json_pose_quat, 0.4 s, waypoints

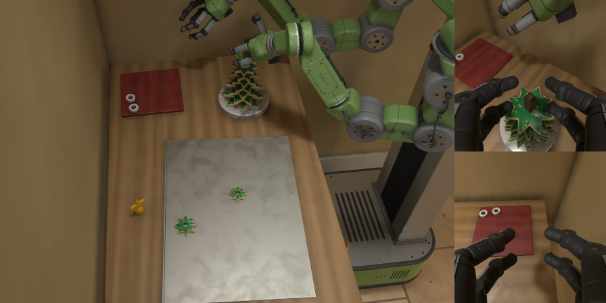R 672 -254 1039, 76 0 -64, 0 -100 0, 35, tips 18 -25 146, 18 25 146, -18 26 146, -18 -26 146. L 524 -100 1059, 42 -64 -64, -84 -54 0, 31, tips 18 25 145, 18 -22 145, -18 -30 147, -18 30 147. Base. Camera 720 1025 2013, -8 -62 -78, -99 12 1
{"right": {"position": [0.672, -0.254, 1.039], "rotation": [0.001, 0.907, -0.002, 0.421], "gripper": 0.035, "thumb": [0.018, -0.025, 0.146], "index": [0.018, 0.025, 0.146], "middle": [-0.018, 0.026, 0.146], "ring": [-0.018, -0.026, 0.146]}, "left": {"position": [0.524, -0.100, 1.059], "rotation": [0.202, 0.795, -0.434, 0.374], "gripper": 0.031, "thumb": [0.018, 0.025, 0.145], "index": [0.018, -0.022, 0.145], "middle": [-0.018, -0.030, 0.147], "ring": [-0.018, 0.030, 0.147]}, "base": [0.000, 0.000, 0.000]}

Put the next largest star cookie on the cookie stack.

{"right": {"index": [0.018, 0.025, 0.147], "middle": [-0.018, 0.025, 0.146]}, "left": {"position": [0.524, -0.099, 1.048], "gripper": 0.046, "thumb": [0.018, 0.033, 0.146], "index": [0.018, -0.032, 0.146], "middle": [-0.018, -0.033, 0.147], "ring": [-0.018, 0.032, 0.147]}}
